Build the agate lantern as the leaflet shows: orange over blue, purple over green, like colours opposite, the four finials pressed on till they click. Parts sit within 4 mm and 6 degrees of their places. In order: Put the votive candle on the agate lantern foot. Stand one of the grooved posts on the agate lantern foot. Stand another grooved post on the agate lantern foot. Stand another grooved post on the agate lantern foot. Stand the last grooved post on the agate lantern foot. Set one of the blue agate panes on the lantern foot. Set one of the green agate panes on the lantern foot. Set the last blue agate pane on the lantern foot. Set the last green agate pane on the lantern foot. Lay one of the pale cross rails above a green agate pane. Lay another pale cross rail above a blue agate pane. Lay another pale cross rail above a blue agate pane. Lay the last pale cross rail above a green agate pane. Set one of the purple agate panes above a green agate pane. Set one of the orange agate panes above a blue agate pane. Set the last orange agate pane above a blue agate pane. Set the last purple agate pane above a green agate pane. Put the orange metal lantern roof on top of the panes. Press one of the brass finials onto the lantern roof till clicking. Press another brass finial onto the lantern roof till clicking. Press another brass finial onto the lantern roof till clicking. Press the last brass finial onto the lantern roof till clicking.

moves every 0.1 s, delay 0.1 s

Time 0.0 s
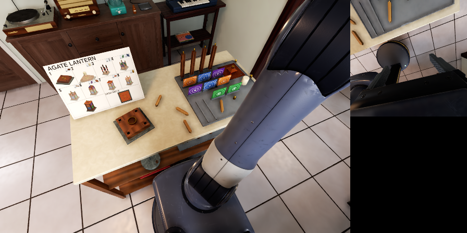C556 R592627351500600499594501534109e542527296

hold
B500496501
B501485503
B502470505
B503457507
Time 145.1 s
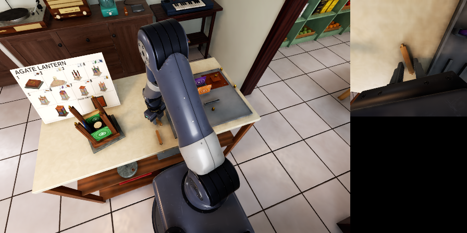C556 R472687365500600500563500578027e490551333

hold
hold
R501499500500500500472
hold
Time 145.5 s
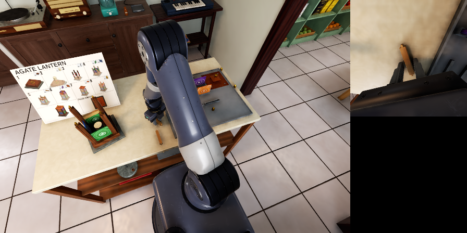C556 R472688365500600500563500578027e490552334

hold
hold
hold
hold
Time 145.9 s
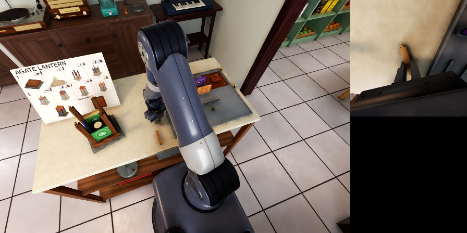C556 R472688365501600500563500578012e490552334

R500498499
R501493499
R501488499
R501487499
R501489499
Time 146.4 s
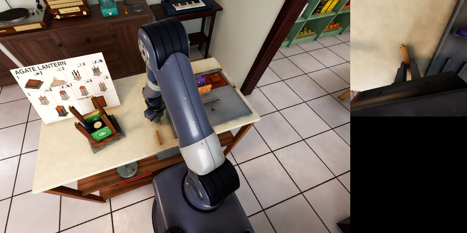C556 R472684365500600500563500578012e491550332

R501493500
hold
hold
hold
R496492499500501500500
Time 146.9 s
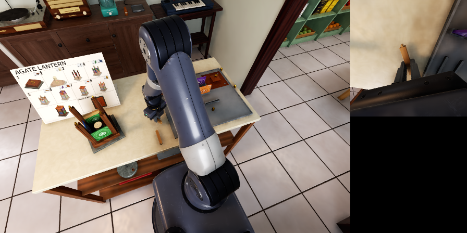C556 R472682365501600500563500578012e492548331

R490482497500502500500
R479472495500503500500
R469465494499504500500
R462461492499505500500
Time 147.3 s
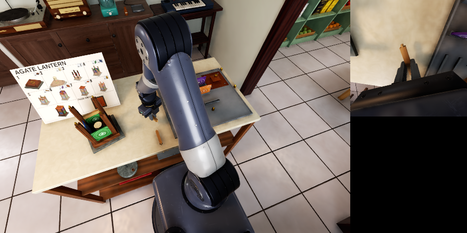C556 R466673363501600500566499575012e491545326

R461461491499506500500
R460462492499506500500
R460463492499506500500
R459463491499506500500
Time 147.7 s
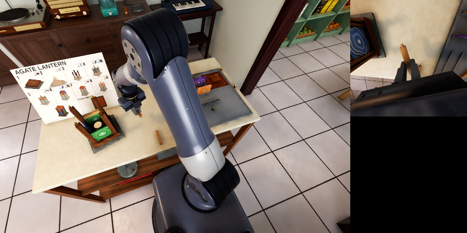C556 R448657360501600499572500569012e489540316

R459463491499506500500
R459463492499505500500
R459463492499505500500
R461466492499506499500
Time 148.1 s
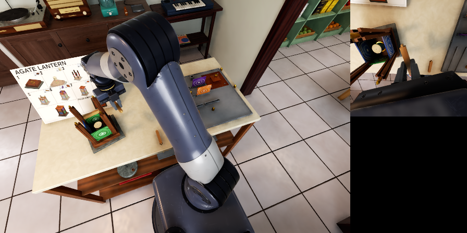C556 R430641356502600498578500563012e485539310

R463468492499506500500
R470476493499504500500
R478485495500503500500
R488496498500502500500
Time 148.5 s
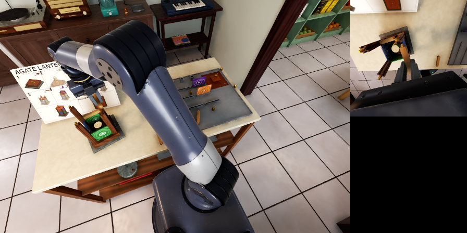C556 R415629353503600496582500557012e479541309

R496502499
R500503500
hold
R501500500
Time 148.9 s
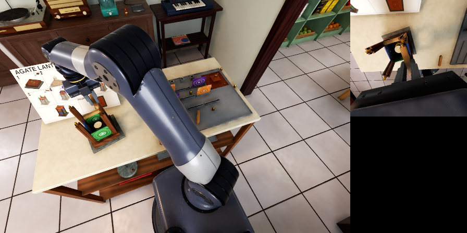C556 R413629353503600496583500556012e477543309

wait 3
R502499499
hold
R502499500
hold
hold
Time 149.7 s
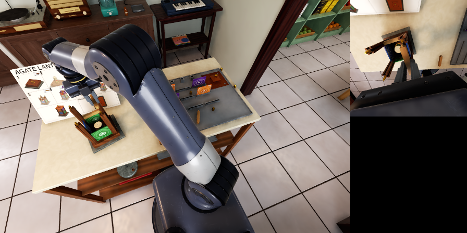C556 R413630353503600496583500556012e477543309

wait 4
R502501498
R503504498
R502509499
R502512500
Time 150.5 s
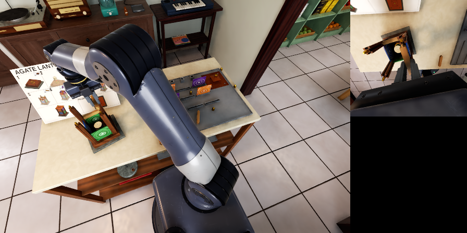C556 R413631353503600496583500556012e477543309

R501509499
R501505500
R501502500
R501502501
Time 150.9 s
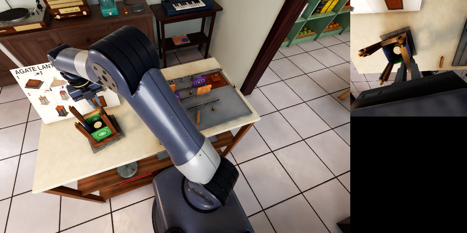C556 R413635353503600496583500556012e476544310

R501502500
R501503500
R501507499502500501500
R501512499503500502500
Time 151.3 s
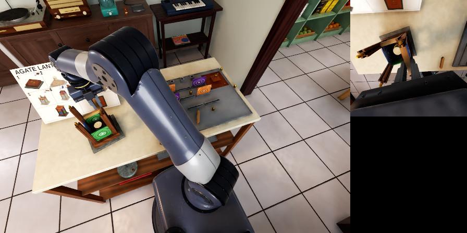C556 R413637353503600497583500556012e475544310

R501519499503500502500
R502525499502500502500
R502531499
R501532500
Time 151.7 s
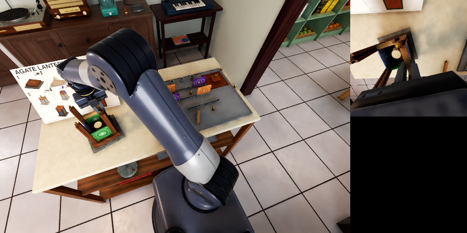C556 R413646353500600500583500556012e474545310

R501528500
R501522500
R501514499
R501509499
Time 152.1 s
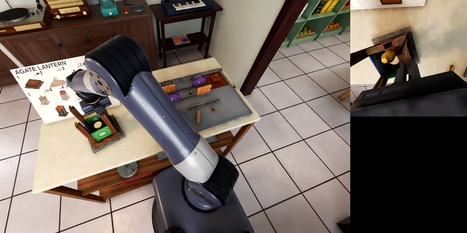C556 R413658353500600500583500556012e471550313

hold
hold
R501501500500500500515
hold
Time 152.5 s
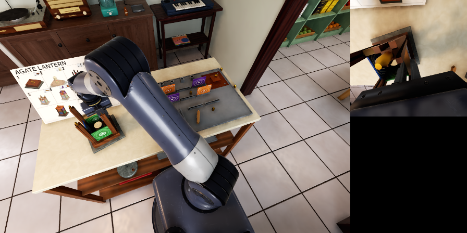C556 R413659353500600500583500556012e470551313

hold
hold
R502497499
R502493499
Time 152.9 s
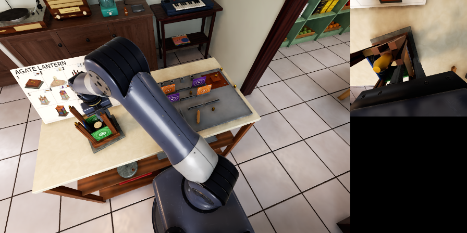C556 R413659353500600500583500556027e470551313

R501487499
R501479500
R501472500
R502461499
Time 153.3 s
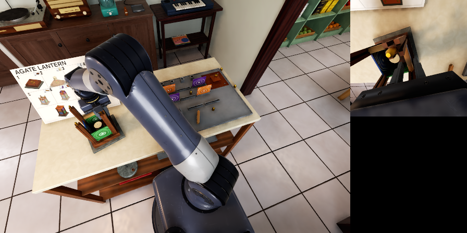C556 R413653353500600500583500556027e472549312

R503452499
R506446498
R510447497500501500500
R517453496500502500500
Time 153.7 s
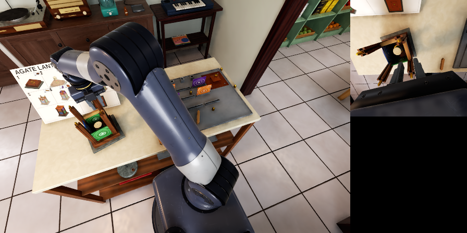C556 R415632352500600501583500556027e478542308

R525465494500503500500
R533488492500504499500
R539510491500504499500
R541528491500504500500
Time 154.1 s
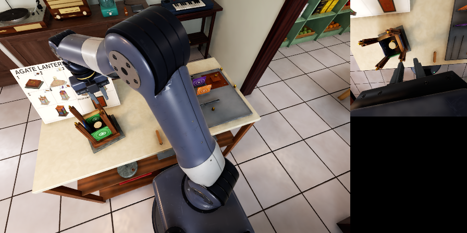C556 R426622350500600501586499552027e488534302

R541536491500504500500
R539539491500504500500
R538540491500504500500
R539541491500504500500
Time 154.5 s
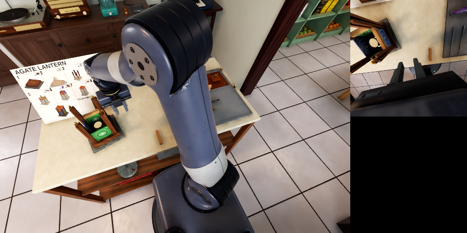C556 R443638346500600501589500547027e495530300

R538541491500504500500
R538540491500504500500
R538541491500504500500
R538541491500504500500
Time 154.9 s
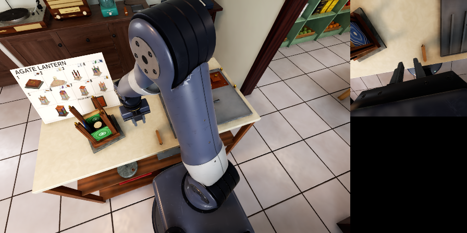C556 R459656342500600501591500541027e497531303

R536540492500503499500
R532537493500503499500
R525531494500503500500
R517521495
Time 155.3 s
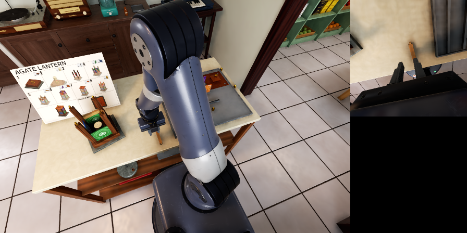C556 R473673339500600500593500537027e494535312

R509513497
R504506499
hold
hold
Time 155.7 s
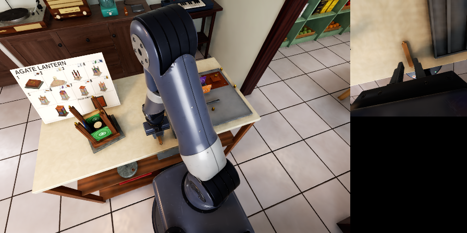C556 R477678338500600500593500536027e492539317

hold
hold
R500500500
hold
R500500500
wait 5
R501505500
R501511501
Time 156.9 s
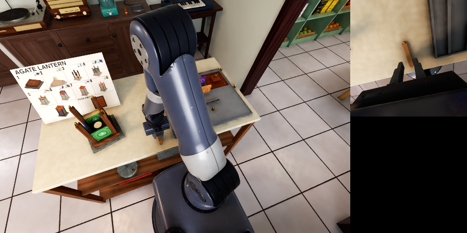C556 R476678338500600500593500536027e492539317

R501516501
R501518501
R501515500
R501509500
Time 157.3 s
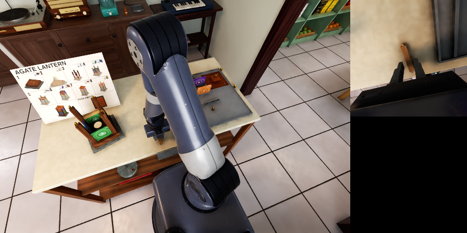C556 R477685338500600500593500536027e489543322

R501505500
R501503500
hold
hold
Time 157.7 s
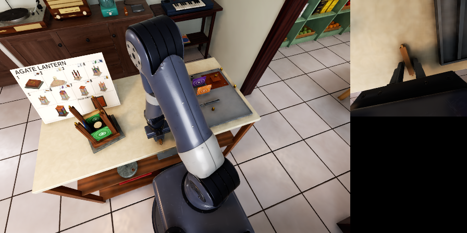C556 R477688339500600500593500536027e487546324

R501500499500500500472
hold
hold
hold
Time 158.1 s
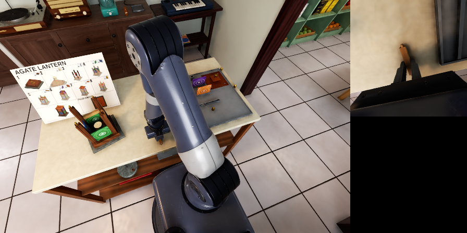C556 R477688338500600500593500536013e487546325

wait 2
R500498500
R500493500
R501487500
R501486499
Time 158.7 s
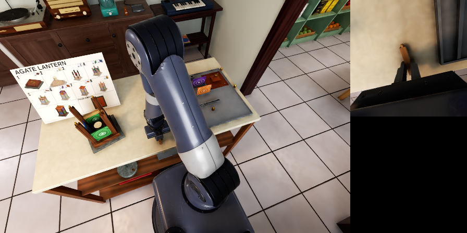C556 R477687338500600500593500536012e488545324

R501489499
R501494500
hold
hold
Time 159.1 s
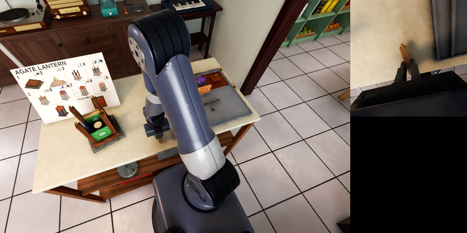C556 R477682338500600500593500536012e490542321

hold
R500490500
R499478500
R498464499
R495453499
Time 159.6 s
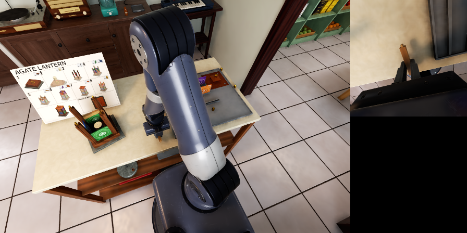C556 R476678339500600500593500536012e493539317

R491447499500499500500
R486445500499498500500
R480448500
R473450500499498500500
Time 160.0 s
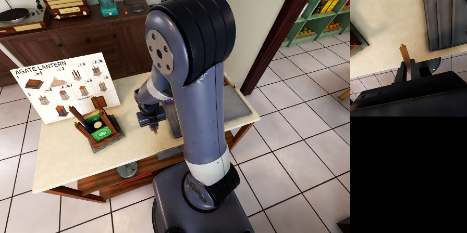C556 R472656339500600500593500537012e503528301

R466455500499497499500
R461461500499497500500
R456467500499497500500
R451472500499496500500
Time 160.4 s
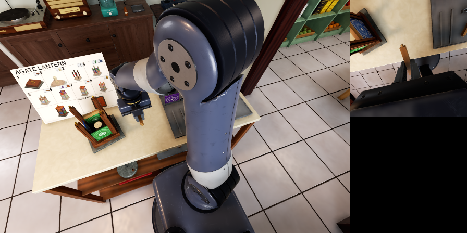C556 R458636339501600500591499540012e506526293

R449479501499496500500
R447483501499496500500
R446485500499495500500
R446486500499495501500
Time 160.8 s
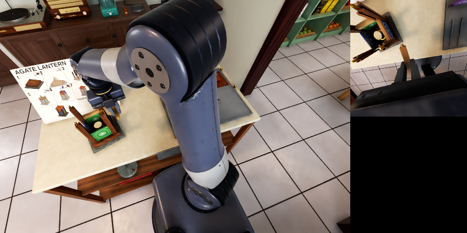C556 R436626339502600498589499546012e496529296

R446488501499496501500
R446491501499496500500
R446495501499496500500
R449501500500496500500
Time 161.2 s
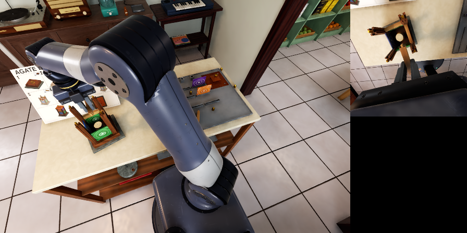C556 R412621339503600497586499552012e481537300

R458512500500496501500
R472520500
R486519501500499501500
R496513500
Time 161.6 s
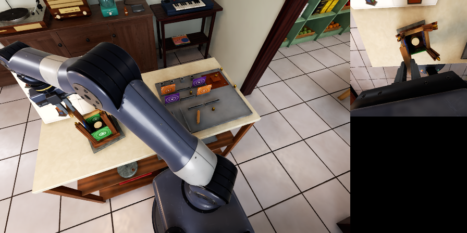C556 R394626339503600496583500556012e467549304

R501507500
hold
hold
hold
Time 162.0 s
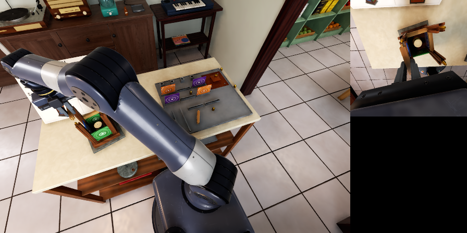C556 R392630339503600497583500556012e465551305

R501499499
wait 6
R502501499
R502504499
R502508499
R502511499
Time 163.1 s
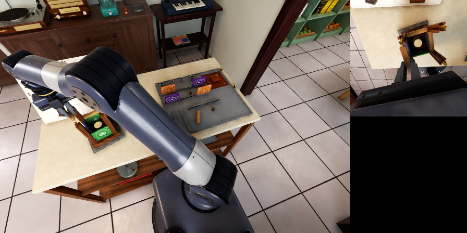C556 R392631339502600497583500556012e465550305

R501510499
R501506500
R501502501
R501501501
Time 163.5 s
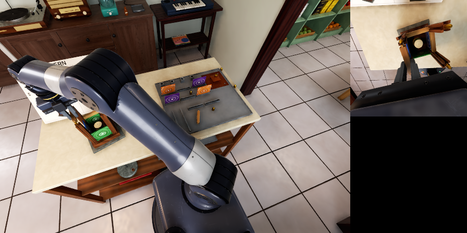C556 R393635338503600497583500556012e464551305

R500502500
R501503500
R501507500502500501500
R502512499503500502500
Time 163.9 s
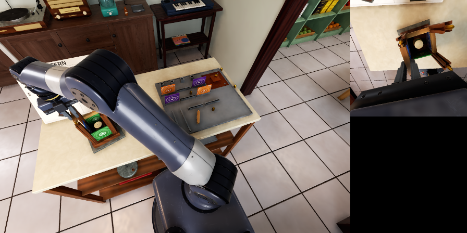C556 R392636339503600497583500556012e464552305

R502518498503500502500
R501524499502500502500
R501530500
R501532500
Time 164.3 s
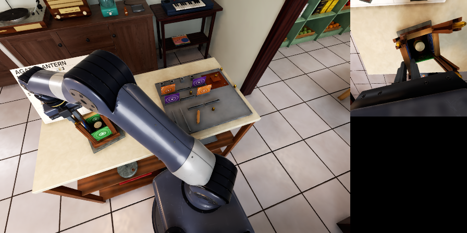C556 R393644339500600500583500556012e463552305

R501529500
R501522499
R501514499
R501509499
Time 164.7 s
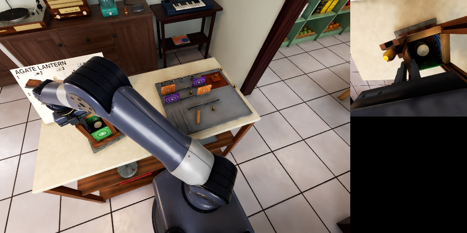C556 R393657339500600500583500556012e460557306

hold
hold
R502500500500500500515
hold
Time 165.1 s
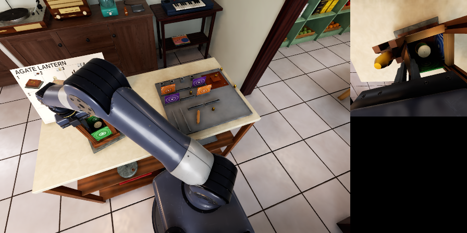C556 R392659339500600500583500556012e459558307

R501500500
hold
R501498499
R501493499
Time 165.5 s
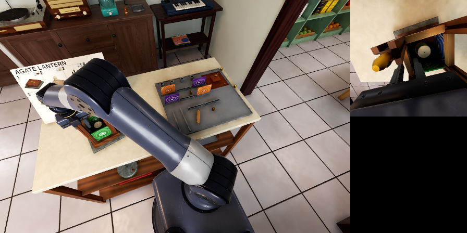C556 R393660339500600500583500556027e459558307

R501486499
R501478500
R501472500
R502462500
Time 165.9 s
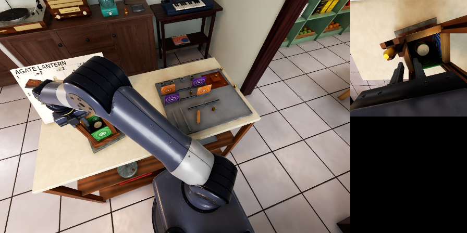C556 R393654339500600500583500556027e461556306

R504453500
R507447501500501500500
R511447502500502500500
R518449503500503500500
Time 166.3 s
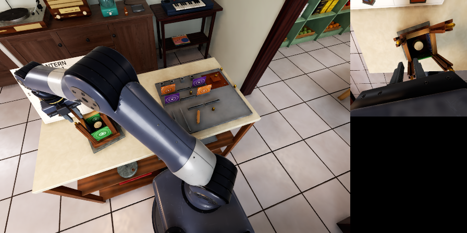C556 R394636339499600501583500556027e466549304

R525451504500503500500
R534460506500505500500
R542470508500506499500
R549484510500507499500
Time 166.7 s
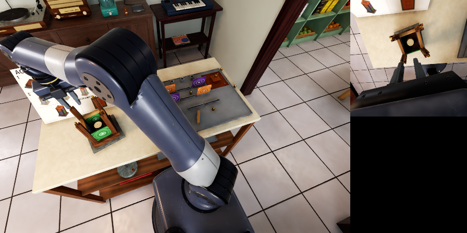C556 R404616341499600501586500551027e477539301

R552496511500507500500
R554507511500508500500
R552514510500508500500
R549519510500507499500
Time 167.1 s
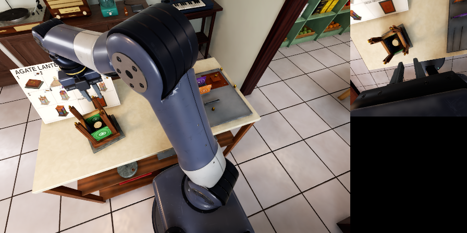C556 R425613346499600501591500541027e492531298

R550522510500507499500
R549525510500507500500
R548526510500507500500
R547527510500507500500
